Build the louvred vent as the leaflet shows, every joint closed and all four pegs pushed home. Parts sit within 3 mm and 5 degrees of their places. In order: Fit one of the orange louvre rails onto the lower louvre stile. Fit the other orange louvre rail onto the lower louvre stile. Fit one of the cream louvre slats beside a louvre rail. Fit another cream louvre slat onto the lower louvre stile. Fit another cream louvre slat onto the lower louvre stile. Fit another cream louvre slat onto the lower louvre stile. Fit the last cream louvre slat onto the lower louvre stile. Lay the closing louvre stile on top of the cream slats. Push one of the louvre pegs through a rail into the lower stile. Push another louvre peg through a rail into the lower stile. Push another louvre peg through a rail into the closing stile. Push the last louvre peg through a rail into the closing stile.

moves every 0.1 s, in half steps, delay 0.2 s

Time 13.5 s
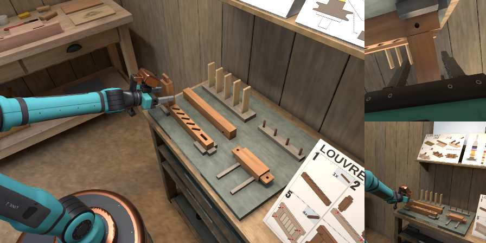C544 R469664458580534550447500585066

R484484443474500493500
R511498438463500491500
R529504435456500491500
R542506434452502491500
R548506436449502491500
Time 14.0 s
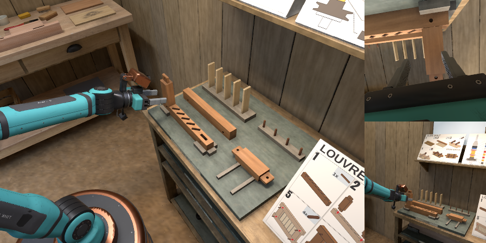C544 R464660448581537545447513584066

R553506437447502494500
R556504437446502498500
R560504437445500499500
R562502436444500502500
R565502437444498505500
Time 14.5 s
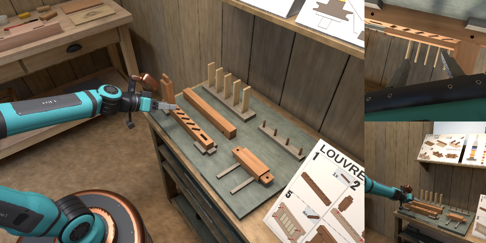C544 R475662434583547529449547572066

R569502435444498511500
R572500436444496514500
R575502433445494517500
R575502433445492522500
R578504433445488525500
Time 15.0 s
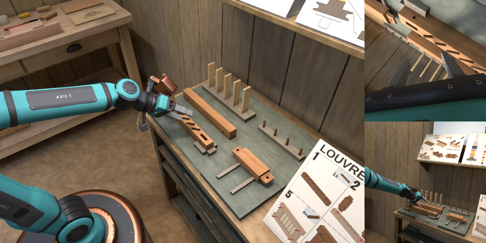C544 R490663420580559508444569546066

R578504433446486531500
R580506432449484533500
R581506431452480537500
R583508431456476541500
R583510430458472544500
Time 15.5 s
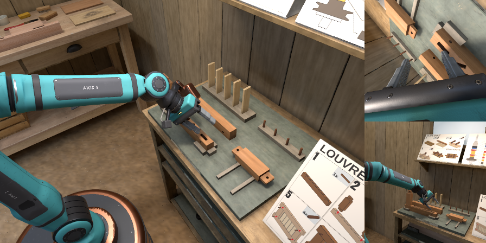C544 R507664406567574488427568511066

R581512429462470546500
R581512429466466548500
R582512429469462551500
R579514430474460551500
R571514434479460550500
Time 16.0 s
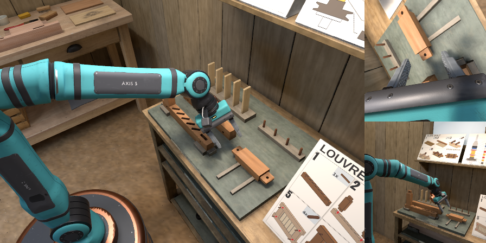C544 R525667390544587476411538476066

R557510448486466540500
R538506463490476529500
R518502480494488515500
hold
hold
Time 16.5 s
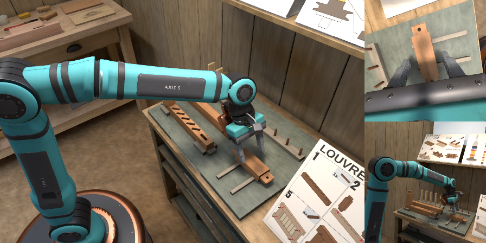C544 R540670378520594472415503448066

hold
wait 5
R497502501
R496512502
R496526502
R498538503501498498500
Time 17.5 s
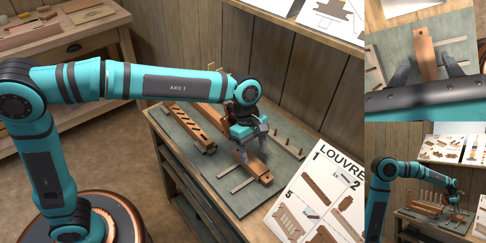C544 R541671376518594471415500447066

R499546502
R497548501
R497538501
R496526502500500500460
R496510502501500498460
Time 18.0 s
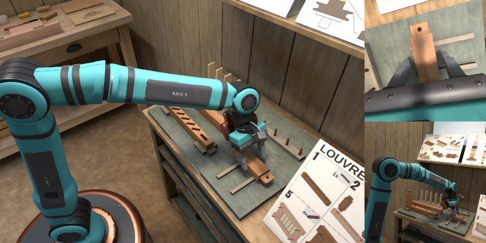C544 R541679377519594471416500446066

R497502501500500500460
R497498501500500500460
R497498501500500500490
R497488501501500498490
R497476501503502499490
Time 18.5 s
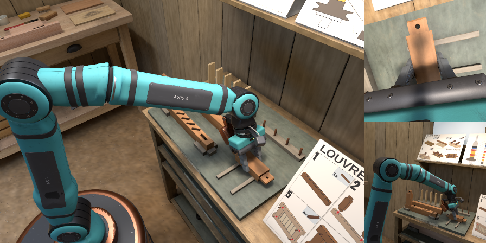C544 R540683377519594471416500446045

R491460506511506498500
R484450514524510496500
R471450527542518493500
R461456537558526488500
R453460547570534486500
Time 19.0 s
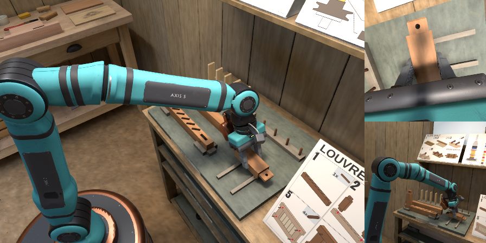C544 R539678378519595476414504449045

R449458549575538483500
R445456551578540484500
R445452550578540484500
R443448549577542483500
R444446551576544484500
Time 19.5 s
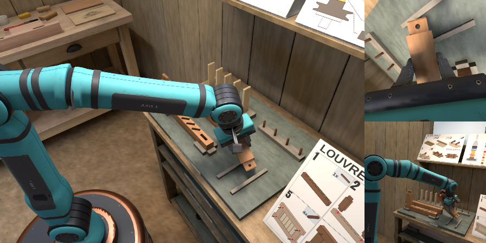C544 R530669387528594518407532481045

R444446548574546484500
R445448547573548485500
R445452543571550487500
R445458540571552490500
R443466537570554495500
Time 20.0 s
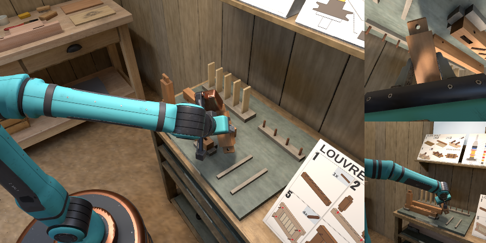C544 R518658398551568553414539533045

R443478534566552501500
R448492529556546504500
R458506523544538506500
R472514516529524506500
R484514508515514503500
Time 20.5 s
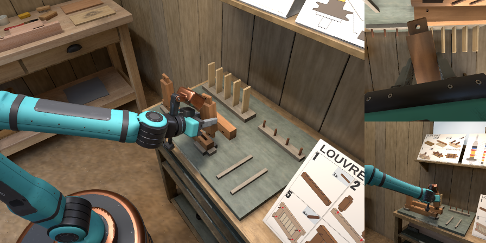C544 R507651406574538555437512577045

R493510503
hold
hold
hold
hold
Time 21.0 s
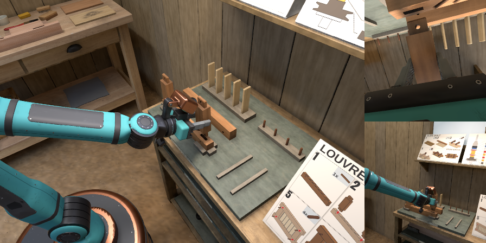C544 R504654409580534550446500584045

hold
hold
R499496497
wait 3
R497502498
R497508498499500502500
R497514498
R497518498
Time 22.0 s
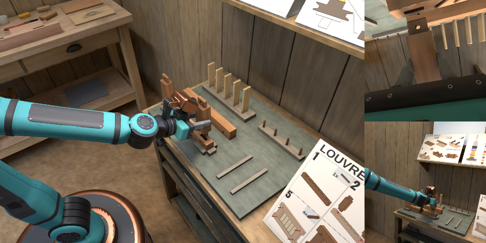C544 R504654408579534550446500584045

R497522498
R497524498
R498530499
R498532499
R498528499
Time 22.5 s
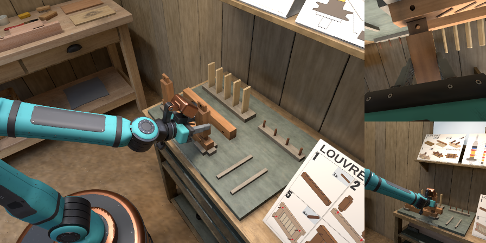C544 R503659408579535550446500584045

R498520499
R498512499
hold
hold
hold
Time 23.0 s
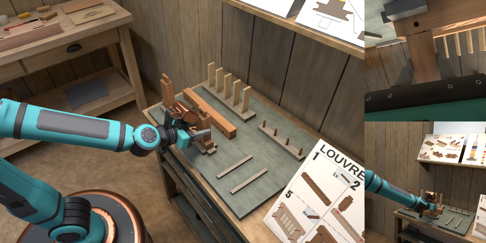C544 R503665408579535550446500584045

R498500499500500500521
hold
hold
hold
R495494497
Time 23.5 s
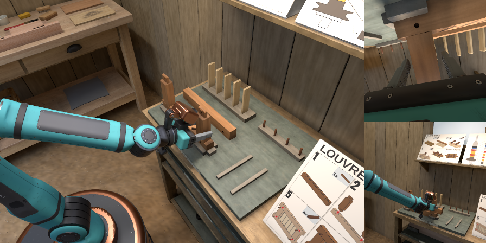C544 R503665408579535550446500584066

R486490491
R473478483
R458464473
R454442471
R466418476497498501500
R491402492495496504500
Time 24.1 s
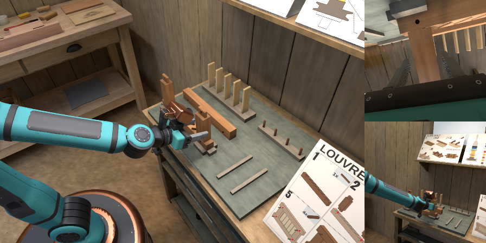C544 R498661405579534550446500584066

R520392513493492507500
R548400536493486514500
R571420555492482523500
R588450569489482534460
R598478579484482541460
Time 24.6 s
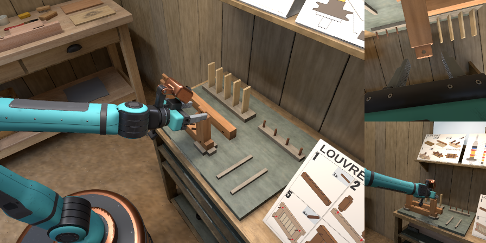C544 R500640407574541554441501581066

R605504583480486548460
R607524584476490550481
R605538583471496549500
R603546583465502546500
R599546581462510541500
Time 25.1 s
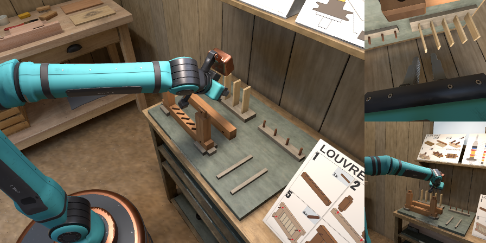C544 R523639424549570552434490575024

R593542582460516534500
R577530573463518524500
R555516557471516515500
R532506535480512508500
R513498516
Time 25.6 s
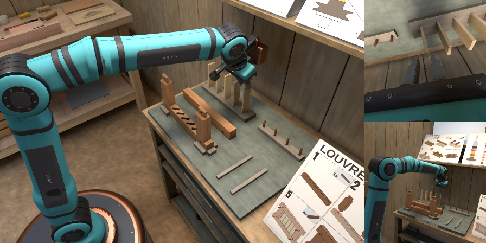C544 R544648442530592525443495582024

hold
hold
hold
hold
hold
R498506499
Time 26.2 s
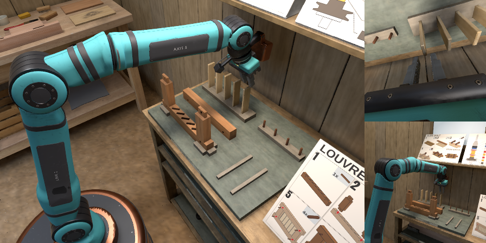C544 R547649445529594518447500585024

R498516499
R500532500
R499542502
R499540502500498500500
R497530501
R498516499
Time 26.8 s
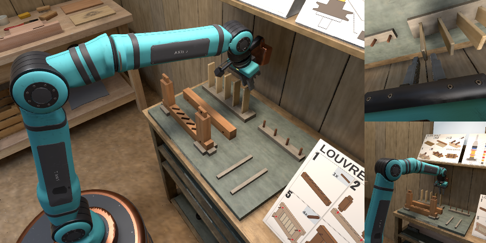C544 R547654445529594518447499585024

R498504499498500499476
hold
hold
hold
hold
